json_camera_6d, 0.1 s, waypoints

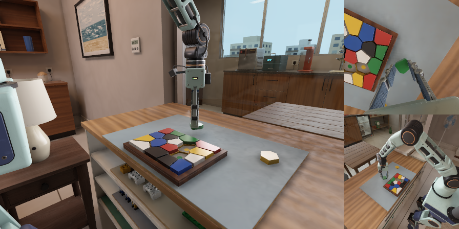R 83 18 644, 3 96 29, 14 -29 95, 42. Base. Camera 271, -2 -96 -29
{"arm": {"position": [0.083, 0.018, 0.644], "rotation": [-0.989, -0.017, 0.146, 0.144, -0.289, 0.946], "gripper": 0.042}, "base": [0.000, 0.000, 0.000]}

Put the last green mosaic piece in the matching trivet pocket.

{"arm": {"position": [0.064, 0.022, 0.590], "rotation": [-0.997, 0.040, -0.062, -0.071, -0.284, 0.956], "gripper": 0.033}, "base": [0.001, 0.000, 0.001]}
